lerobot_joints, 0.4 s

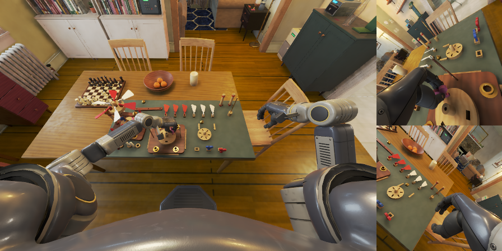R joints 89 47 -69 118 56 -86 -1, 413 -338 318, 0 0 -100, 98 18 0, 30, tips 15 24 125, 23 69 125, 7 69 126, -10 41 66, -21 39 59. L joints 51 46 -98 78 67 -39 -32, 496 102 90, 5 -2 -100, -55 83 -5, 2, tips 16 -37 123, 26 -53 125, 7 -55 125, -10 -43 56, -22 -42 51. Torso joints 688. Base. Head 0 58. Camera 101 0 784, 53 0 -85, 0 -100 0
{"right_j1.pos": 89.5, "right_j2.pos": 47.5, "right_j3.pos": -68.5, "right_j4.pos": 117.5, "right_j5.pos": 56.0, "right_j6.pos": -86.3, "right_j7.pos": -1.1, "right_grip.pos": 32, "right_thumb_x.pos": 14.8, "right_thumb_y.pos": 23.9, "right_thumb_z.pos": 124.9, "right_index_x.pos": 23.4, "right_index_y.pos": 69.3, "right_index_z.pos": 125.4, "right_middle_x.pos": 6.8, "right_middle_y.pos": 69.4, "right_middle_z.pos": 125.8, "right_ring_x.pos": -10.2, "right_ring_y.pos": 40.5, "right_ring_z.pos": 66.0, "right_little_x.pos": -21.0, "right_little_y.pos": 39.3, "right_little_z.pos": 59.4, "left_j1.pos": 50.7, "left_j2.pos": 46.5, "left_j3.pos": -98.0, "left_j4.pos": 77.7, "left_j5.pos": 66.5, "left_j6.pos": -39.1, "left_j7.pos": -32.2, "left_grip.pos": 2, "left_thumb_x.pos": 15.8, "left_thumb_y.pos": -37.5, "left_thumb_z.pos": 123.4, "left_index_x.pos": 25.5, "left_index_y.pos": -53.4, "left_index_z.pos": 125.5, "left_middle_x.pos": 6.7, "left_middle_y.pos": -54.7, "left_middle_z.pos": 125.2, "left_ring_x.pos": -9.9, "left_ring_y.pos": -43.0, "left_ring_z.pos": 56.1, "left_little_x.pos": -22.0, "left_little_y.pos": -41.6, "left_little_z.pos": 50.7, "t1.pos": 687.8, "forward.pos": 0.0, "left.pos": 0.0, "turn_left.pos": 0.0, "pan.pos": 0.0, "tilt.pos": 58.0}

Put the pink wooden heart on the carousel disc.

{"right_j1.pos": 89.3, "right_j2.pos": 47.6, "right_j3.pos": -68.5, "right_j4.pos": 117.5, "right_j5.pos": 56.0, "right_j6.pos": -86.3, "right_j7.pos": -1.1, "right_grip.pos": 32, "right_thumb_x.pos": 14.7, "right_thumb_y.pos": 24.0, "right_thumb_z.pos": 124.9, "right_index_x.pos": 23.3, "right_index_y.pos": 69.2, "right_index_z.pos": 125.5, "right_middle_x.pos": 6.8, "right_middle_y.pos": 69.5, "right_middle_z.pos": 125.8, "right_ring_x.pos": -10.1, "right_ring_y.pos": 40.3, "right_ring_z.pos": 65.4, "right_little_x.pos": -20.7, "right_little_y.pos": 39.3, "right_little_z.pos": 59.5, "left_j1.pos": 49.0, "left_j2.pos": 46.2, "left_j3.pos": -97.9, "left_j4.pos": 76.1, "left_j5.pos": 64.5, "left_j6.pos": -38.9, "left_j7.pos": -30.5, "left_grip.pos": 0, "left_thumb_x.pos": 19.3, "left_thumb_y.pos": -65.7, "left_thumb_z.pos": 110.3, "left_index_x.pos": 20.0, "left_index_y.pos": -36.0, "left_index_z.pos": 117.7, "left_middle_x.pos": 4.7, "left_middle_y.pos": -38.8, "left_middle_z.pos": 116.2, "left_ring_x.pos": -10.0, "left_ring_y.pos": -42.8, "left_ring_z.pos": 56.0, "left_little_x.pos": -21.7, "left_little_y.pos": -41.6, "left_little_z.pos": 50.6, "t1.pos": 687.7, "forward.pos": 0.0, "left.pos": 0.0, "turn_left.pos": 0.0, "pan.pos": 0.0, "tilt.pos": 58.0}
